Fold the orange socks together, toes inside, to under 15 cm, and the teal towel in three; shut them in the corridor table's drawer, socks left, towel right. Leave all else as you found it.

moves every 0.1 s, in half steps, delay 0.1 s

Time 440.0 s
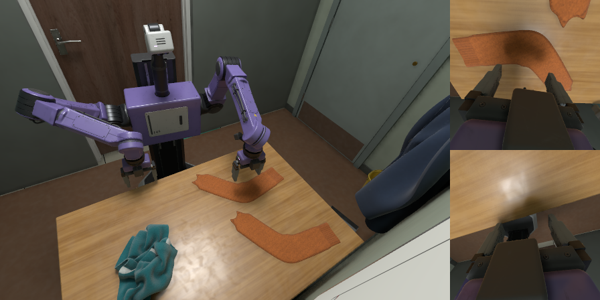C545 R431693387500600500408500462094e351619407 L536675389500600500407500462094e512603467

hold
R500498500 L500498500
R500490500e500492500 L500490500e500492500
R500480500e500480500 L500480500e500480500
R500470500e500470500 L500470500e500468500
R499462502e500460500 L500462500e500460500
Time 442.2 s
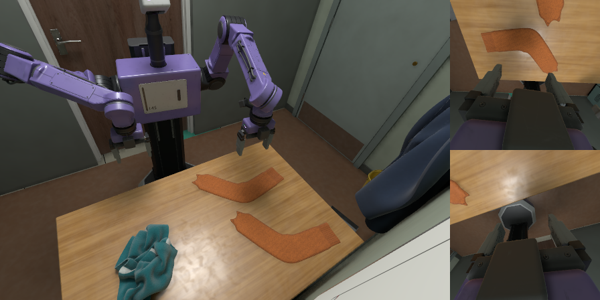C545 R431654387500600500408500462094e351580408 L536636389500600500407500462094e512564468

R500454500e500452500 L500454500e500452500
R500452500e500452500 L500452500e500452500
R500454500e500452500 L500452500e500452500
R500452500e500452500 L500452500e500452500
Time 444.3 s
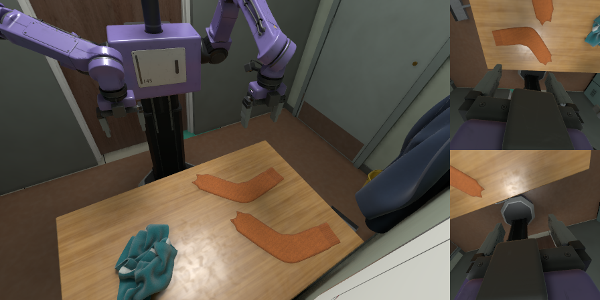C545 R431625387500600500408500462094e351551407 L536609390499600502407500463094e513535467

R502500501 L493570526517508511500e562524494
R502500501 L492586534519512512500e577534495
L490596542520514513500e591546497
L485600546518516514500e603558501
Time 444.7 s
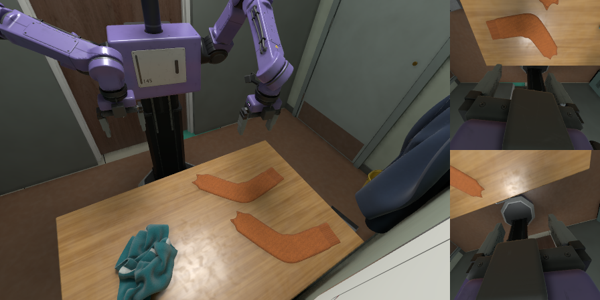C545 R431625387500600500408500462094e351551407 L534624395493599513405497469094e526541466

L484600548515518514500e608570508
L487594547509518514500e613582517
L492586541501518512500e611594530
L502576535494514508500e606602543
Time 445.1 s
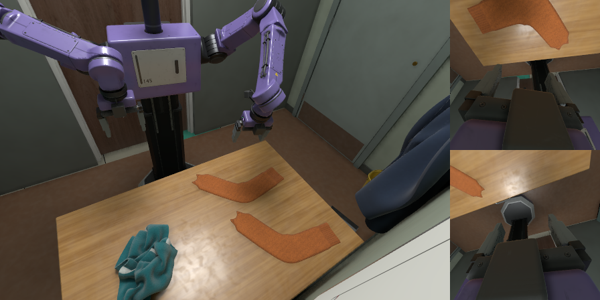C545 R431625387500600500408500462094e351551407 L532642404487597521402491480094e547555469

L515566528487508504500e595608556
L529552522479500501500e583606570
L545542517475492496500e571604581
L562530516473486491500e555594589
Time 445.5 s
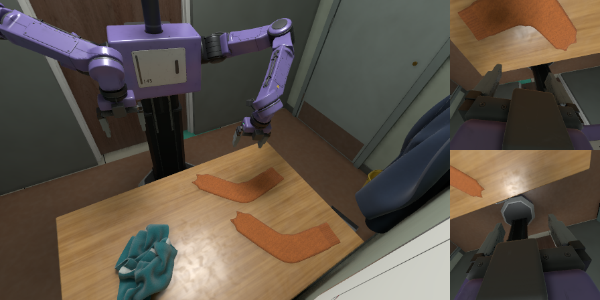C545 R431625387500600500408500462094e351551407 L536653408486598511402488483094e563575481

L575522516473482486500e541586591
L582512520472480484500e527570592
L584506521476478481500e516554587
L580500523481478481500e508544576
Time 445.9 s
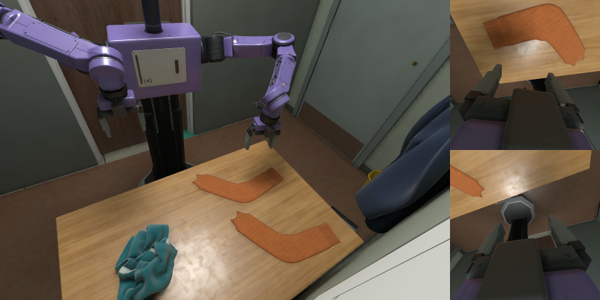C545 R431625387500600500408500462094e351551407 L551656412495600492404493472094e569589497

L570496522484480483500e503536560
L555494519489484486500e500524547
L536496514494488490500
L519498507
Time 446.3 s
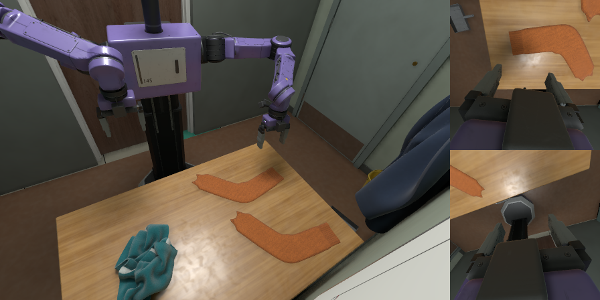C545 R431625387500600500408500462094e351551407 L562655415506599485407500462094e569594507

L505500503498498499500
hold
hold
hold
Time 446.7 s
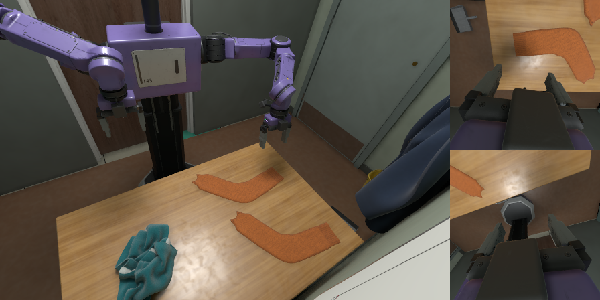C545 R431625387500600500408500462094e351551407 L563655416506598484408500461094e569594508

R500502500
R502510496497500501500e503508490
R507526490496498503500e507520477
R513542484495496502500e512534463
R517556480492496503500e515546454
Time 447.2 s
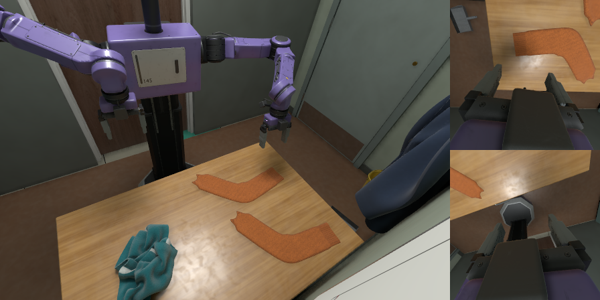C545 R432629386499600498408498461094e353554404 L563655416506598484408500462094e569594508

R523566478489496499500e516558447
R527572478488496496500e514570446
R531574480488498494500e513578448
R530574482488500492500e509582455
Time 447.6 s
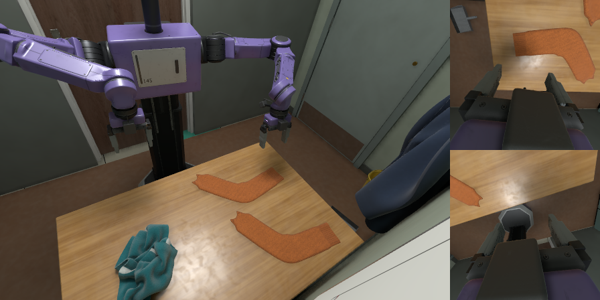C545 R437642382500600491409496459094e356566394 L563655416506598484408500462094e569594508

R529566483489502490500e508580463
R526558489489504490500e503572472
R521544490491504491500e501558480
R513530496495502493500e499542488
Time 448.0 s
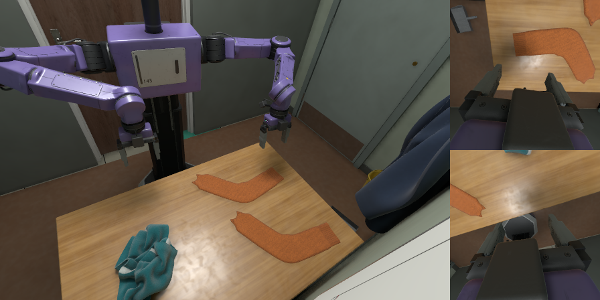C545 R442653379505599485408499461094e357579388 L563655416506598484408500462094e569594508

R508516497
R503506499
hold
hold
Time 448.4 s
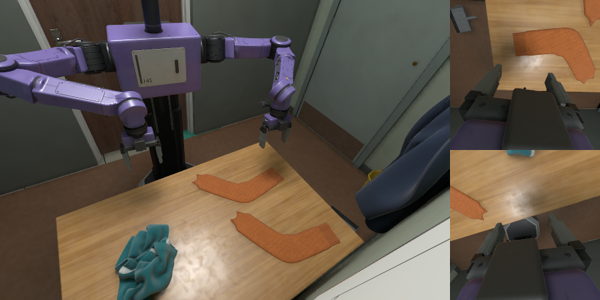C545 R443655379507599484408500461094e357582387 L563655416506598484408500462094e569594508

B500500495
B500500481
R498500499 B500500462
R496500498500502500500 L497498496 B500500448
L495498496 B500500446
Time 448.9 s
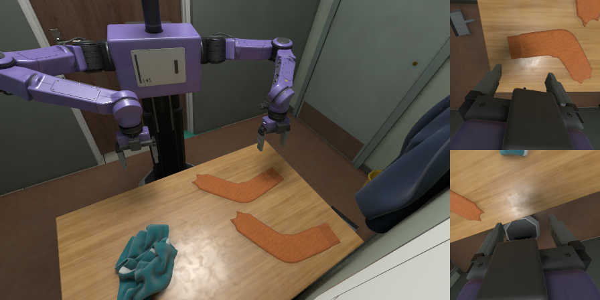C545 R434655379505599484405500468094e347582395 L557655406505598483405499469094e570594494

R496500500 B500500455
R499500502 B500500471
B502500490
R506498502 L505502504500500500500 B512500500
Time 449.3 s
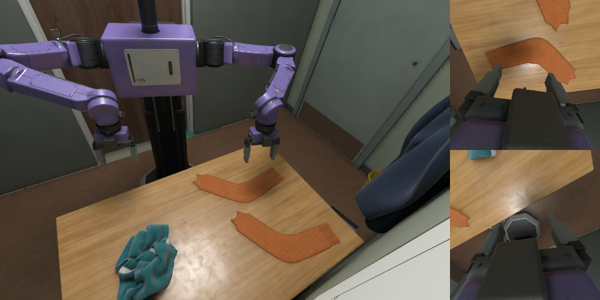C545 R420655379503599483402500480094e338582404 L545655392503599483402500480094e569594481

B526500502
B541500501
L501506488 B551500500
R501506490 B557500500
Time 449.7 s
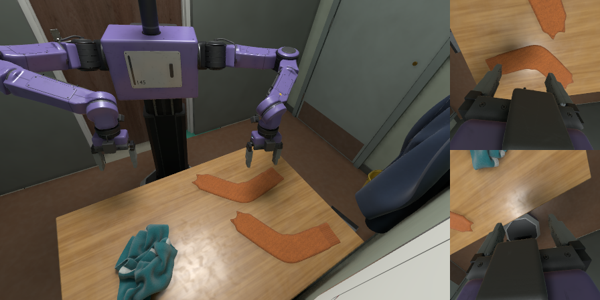C545 R423654367503598483402500480094e342582388 L548655381504598483402500480094e572594466

B557500500
B552500500
B543500500
B530500500
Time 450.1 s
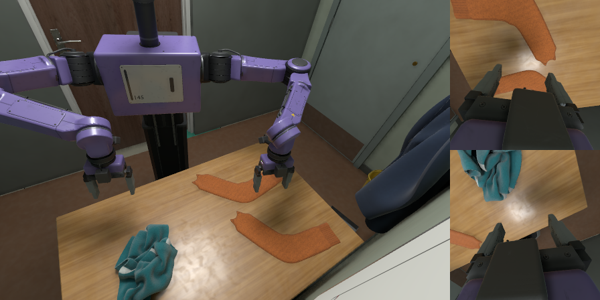C545 R428655343503599484402500480094e346582366 L553655356503599483402500480094e577594444

B515500500
B504500506
L497494510 B499500519
R500496506498498499500 L500496508 B499500538
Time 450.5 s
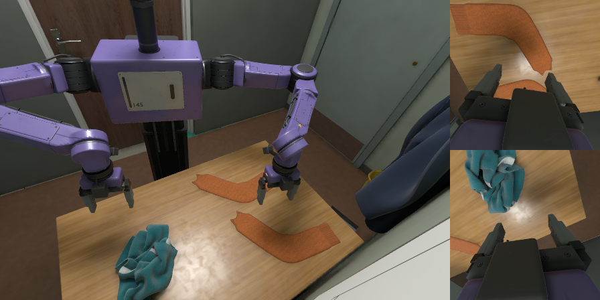C545 R430655337503599484402500479094e349582360 L555655352504599484402500479094e578594443

R504500499 B500500553
L507504498 B500500562
B500500565
B500500563
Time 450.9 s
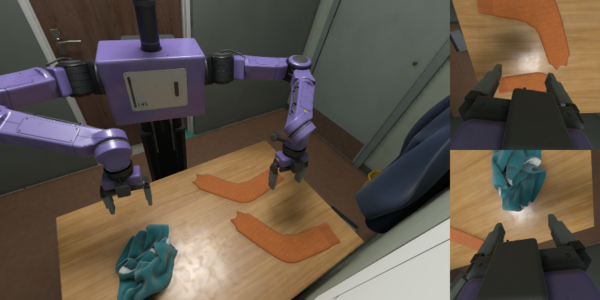C545 R449655337506599484407500463094e367582345 L570655372506599484407500463094e577594468

B500500556
B500500543
B500500526
L498500496
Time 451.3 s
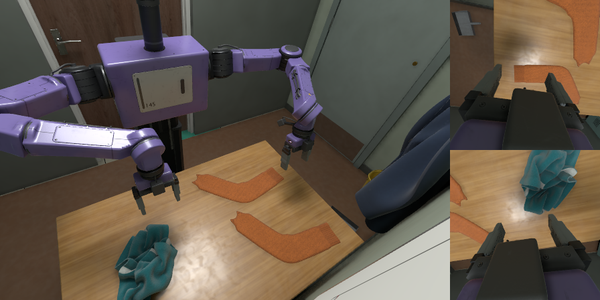C545 R467655340509598485414500449094e382582336 L581655393509598485414500449094e574594486

R497500498 L496498495
R496500499 L495498497
hold
hold
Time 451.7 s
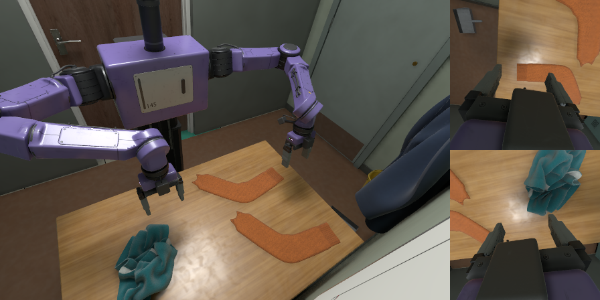C545 R467655340509598485414500448094e381582336 L581655393509599485414500449094e574594485

hold
R529510504500494500460 L515510476495502497460
R560522506500490500460 L528520451489504495460
R592532509500484500460e598512486 L542532427486506492460
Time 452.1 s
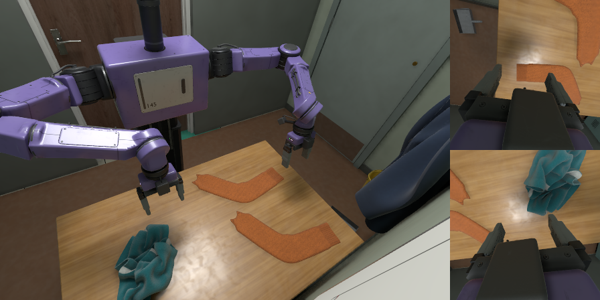C545 R470656341509598485415500447071e387582335 L582656391510598483414500449068e574594483

R608538510500482500484e606524489 L551538414483508493486
R616542513500480500500e611532496 L553540408481508492500
R617542515501480498500e614532505 L552538407480508491500
R616540513500478497500e611536513 L550536405478508489500
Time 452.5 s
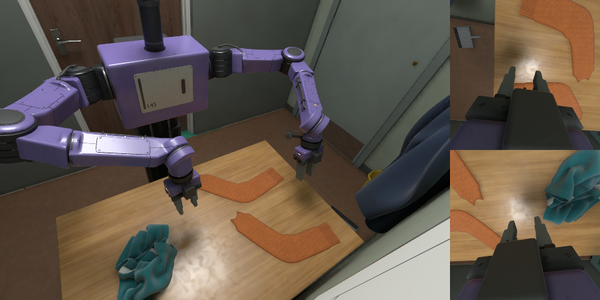C545 R489663342510599487422499438039e407586334 L591663376513596473412499453040e576594471

R616540513500478497500e608542520 L552536407478508489500
R616540513498478499500e601546527 L553538408478508489500
R617540515500480497500e602550536 L553538408479508488500
R617542515500480497500 L552538407479508488500
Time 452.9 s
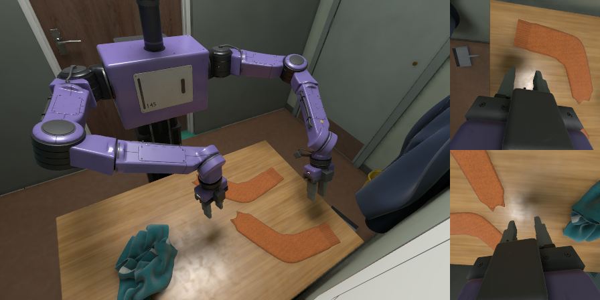C545 R510671345512599488431499428039e427595339 L600670359517590461409499458040e575598458

R614540515500480497500 L550536408478508489500
R604536513498482499500e589550561 L545534416480508491500e478544431
R588530511498484499500 L540528430484506491500e477544439
R554520507 L524516456
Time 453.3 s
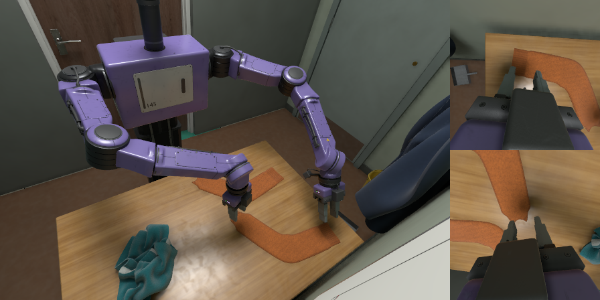C545 R531678347513599490440499420039e444604350 L609677343520584449407499463040e572605444

R525508503500494497500 L512506479
R504500501500498497500 L502498494497500498500
L498496499
hold
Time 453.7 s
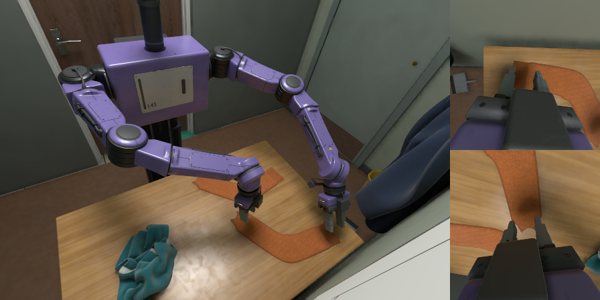C545 R536680348514599490443500418039e446605352 L611678338521582447407500464040e571607442

R501502498 L502504501
R502520497 L503520500
R502538497 L501538498
R501552498 L501552498
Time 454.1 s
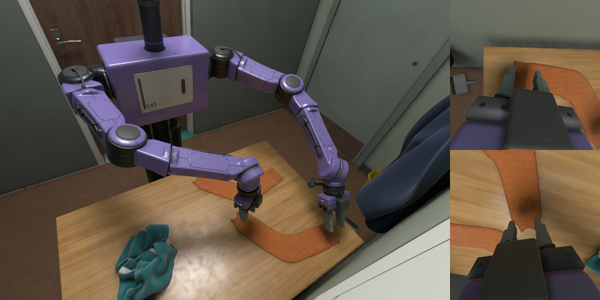C545 R536682348514598490443500418039e447607353 L612680339521582446407500464040e570608441

R503556500 L502558501
R503556500 L503556500
R503552500500500500487 L502552501500500500487
R500534500500502500500 L502534501501502498500
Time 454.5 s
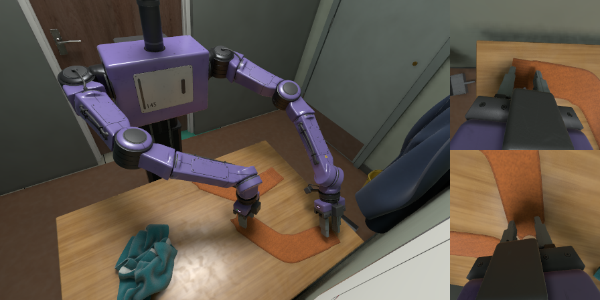C545 R536692347514599490443500418039e449612357 L612691338521582446407500464035e567614437

R498516499500504500482 L502514501501502498487
R500504500501506498500 L500506500502504497500
R500504500501506498493 L500506500502504497493
R500504500501506498493 L500506500502506497493
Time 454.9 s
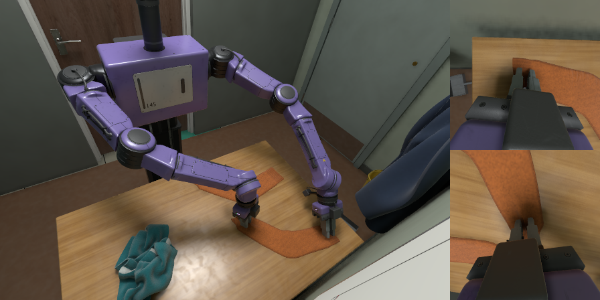C545 R536694347514598490441500419004e449613357 L612693338521582446406501465005e567615437

R500504500500504500495
hold
hold
hold
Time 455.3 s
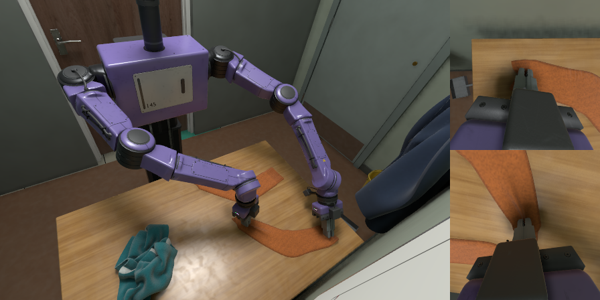C545 R536694347514598490439501421003e449613357 L612693338521582446406503467005e567615437

R502486504e496498495 L498486503
R501464508502498501500e495486489 L493466507502498501500
R502440511500496500500e490470483 L487440511500496503500e525462537
R499426512499494502500e488460482 L482426514498494503495
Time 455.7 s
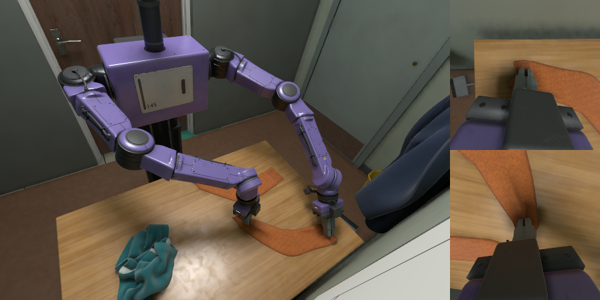C545 R537689348514598490440501420003e448610355 L611688339521582447406502466005e569610440

R498428513499494502500 L481426516498496503500
R499440512499494502500 L485440514498496503500
R501464506 L493464507
hold
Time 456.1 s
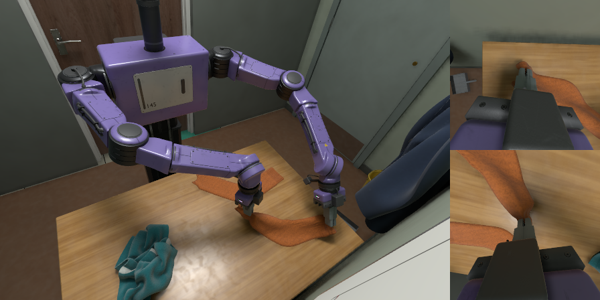C545 R536678351514598490443500418003e447604353 L608676342521582446407500464003e573604447

L500498500
hold
hold
hold
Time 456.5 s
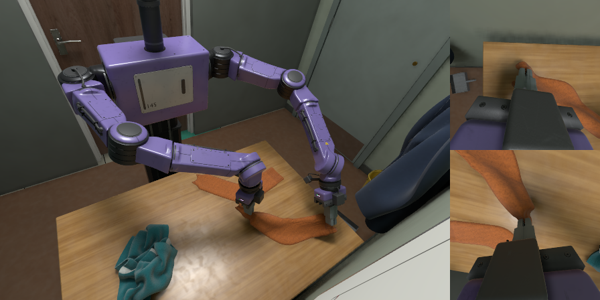C545 R537678350514599490443500418003e447604353 L608676342521582446407500464003e573604447

hold
hold
R481498513500496500500 L481498523500496500500
R462496529500492500500 L460496550500492500500
R442492544500488500500e453484459 L440492578500488500500
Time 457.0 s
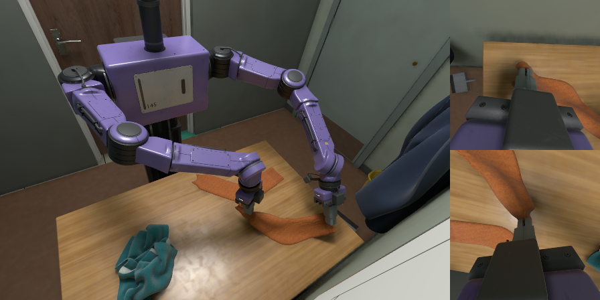C545 R535678352514598490444500417003e445602351 L607676344522582447407500462003e574602452

R432488555500484500500 L429490589502486501500e514480594
R428490557500482500500 L424490596502484501500e509492595
R428492557502482501500 L426492597502482501500
R428492557502484501500 L427492595500482500500
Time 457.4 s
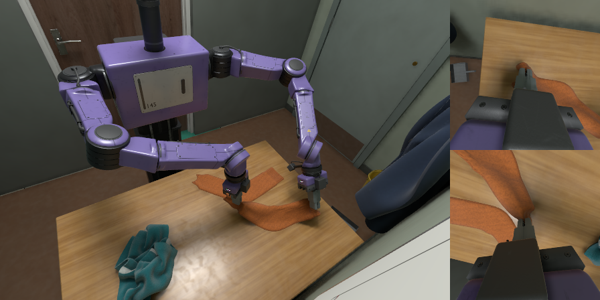C545 R523676361516598491453500412003e435599344 L594675360527582449411500454003e576600469

R428492557502484501500e462482478 L427494596500484500500
R428492557500484503500e462484481 L426494597500484500500
R429498558500484503500e467488484 L428498598502484501500e484508582
R436512560500486500500e480498491 L436510594502486501500
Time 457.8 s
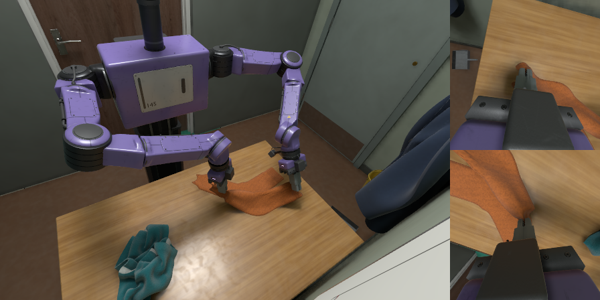C545 R510674372516598493462500408003e428595340 L581673378532582452417500445003e574599484

R446526559500488500500e491506496 L450524587500490500500
R458544559e504516501 L468544576500494500500
R471558555e517528507 L482560566e488512531
R480560549e522534511 L493562554502498501500e489506526
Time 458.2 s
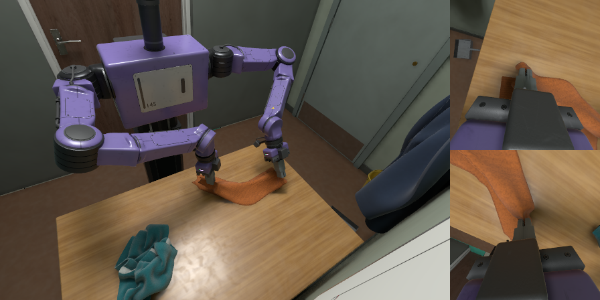C545 R500680383517598494468500405003e428598340 L572679394534582454420500440003e571601495

R483556542e519534511 L498558545e489504519
R485552536e516530509 L501554540
R485548531500500500539e513532509 L500548534500500500539
R491532520e510520507 L501530523
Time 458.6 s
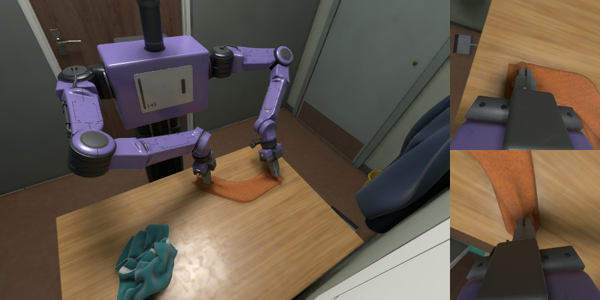C545 R497691390517598494468500405003e431604342 L572689402534582454420500440008e569603498

hold
hold
hold
hold
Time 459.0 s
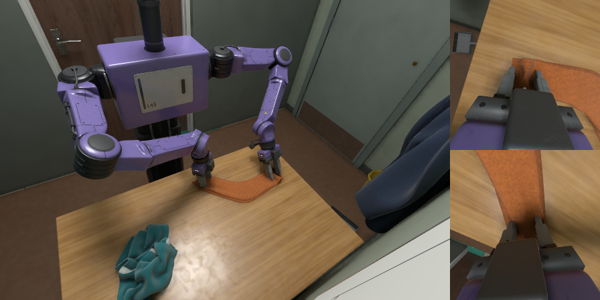C545 R496693392517598494468500405042e432605342 L572692404534582454420500440042e569602499

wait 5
R499498502
hold
hold
hold
R498470499 L497468500
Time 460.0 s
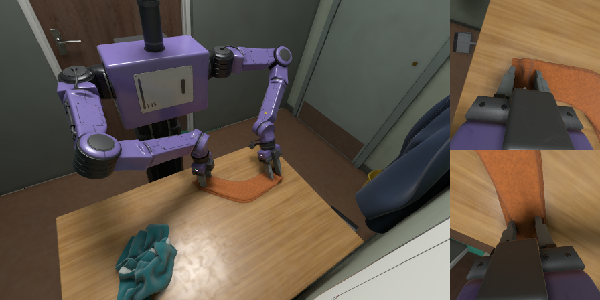C545 R496693392516598494468500405042e432605342 L572692404534582454420500440042e569602499

R495440494502500501508 L493440500501502498533
R476422475502506501500e460448477 L472430498506508499500
R452428454503512502500e432450469 L449444493512516501500e496494509
R431444431502518504500e403460463 L425466488519524501500
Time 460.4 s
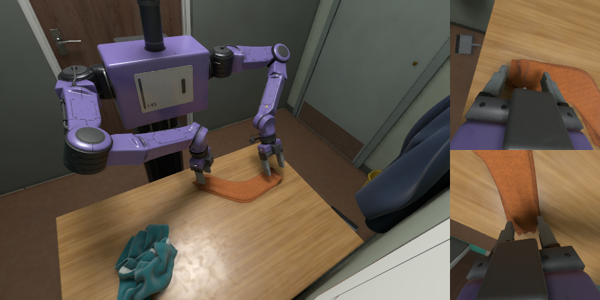C545 R492681389516599494465500406050e426596339 L568681404532583455418501443075e567601503

R420460419504522505500 L416484484522528501500e519502462
R415470415504524505500 L410496485522530501500e525498444
R414470414504524505500 L410498485520530502500e527494434
R413474416503524507500 L407500490520530502500
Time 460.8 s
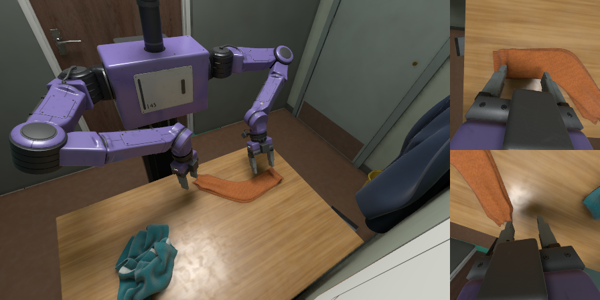C545 R477674373513599495452502412050e404591333 L551679401524589461409507460075e571601494

R411472415503524507500e373482503 L408498488520530502500
R411472415503524507500e378488514 L409498487520530502500
R412472413504524505500e378494524 L409498487520530502500
R414472414504524505500e382496531 L410498488522530501500
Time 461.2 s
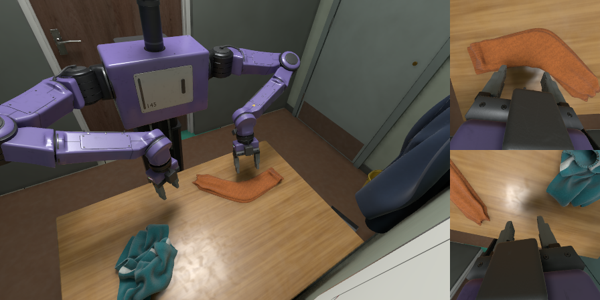C545 R461669358509599495439502421050e381588335 L534679399516594470403510480075e575601478

R414472414504524505500e392502538 L409498490522530501500
R413472416503524507500e399506541 L409498490520530502500e498500388
R413472416504524508500e409510546 L409496490520530502500e487498390
R414472414504524508500 L409496490520530502500e481498388
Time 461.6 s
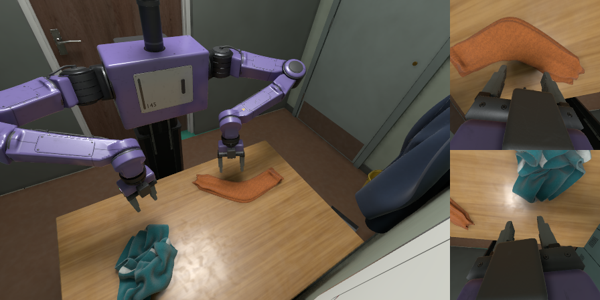C545 R446663342505600497428502431050e361589343 L518679397511597480401511500075e575601457

R412474413504524505500 L410496488520530502500e473500390
R412474413504524505500 L412498489520530502500
R413472416504524505500 L412496489520530502500
R421476424503522507500 L420498492519528501500
